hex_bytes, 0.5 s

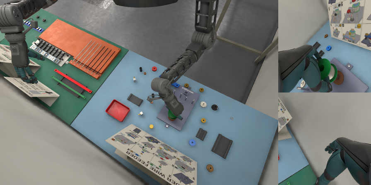R -507 563 379, 0 100 0, -6 0 -100, 96, tips 15 -12 123, 21 106 124, 4 106 125, -13 107 122. L 107 880 254, 7 100 3, -67 2 74, 22, tips 17 -21 107, 17 -72 107, 6 -45 63, -10 -43 56. Base. Camera 974, -9 91 40, 100 10 0

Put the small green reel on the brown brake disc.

80080080080080080000080080080080080080080080080080080080080F803899800800800EE3800800800800800800800800800800800800800800800
